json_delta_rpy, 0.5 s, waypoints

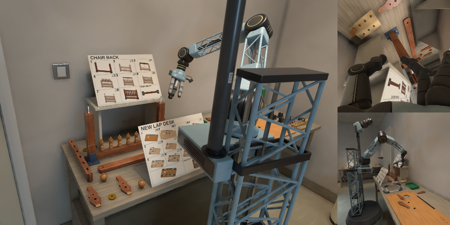R 663 51 1050, -16 38 -91, -92 27 28, 36, tips 0 -31 176, 30 124 157, 0 28 178, -30 122 159. Base. Camera -628 640 1469, 85 -38 -35, -39 -92 6

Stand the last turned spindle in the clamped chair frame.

{"arm": {"position": {"x": 109.8, "y": -25.0, "z": -140.3}, "rotation": {"roll": -0.5, "pitch": -9.8, "yaw": 4.1}, "thumb": {"thumb_x": 0.0, "thumb_y": -0.4, "thumb_z": -0.1}, "index": {"index_x": 0.0, "index_y": 0.0, "index_z": 0.4}, "middle": {"middle_x": 0.0, "middle_y": 0.8, "middle_z": -0.1}, "ring": {"ring_x": 0.0, "ring_y": 3.0, "ring_z": -2.9}}, "base": {"forward": -0.1, "left": 0.0, "turn_left": 0.0}}
